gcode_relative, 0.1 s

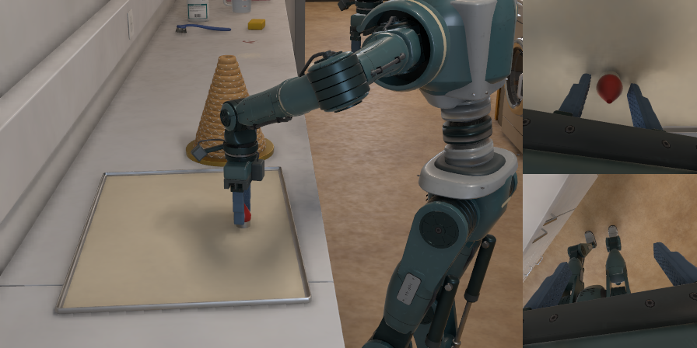R 314 -161 222, 0 0 -100, 0 -100 0, 110. L 273 454 33, 0 0 -100, 40 -91 0, 50. Base. Camera -583 1612 689, 53 -76 -37, -82 -57 -1

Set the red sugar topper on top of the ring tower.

T2 G91 G1 X0.0 Y0.0 Z0.0 A0.0 B0.0 C0.0 S31.6
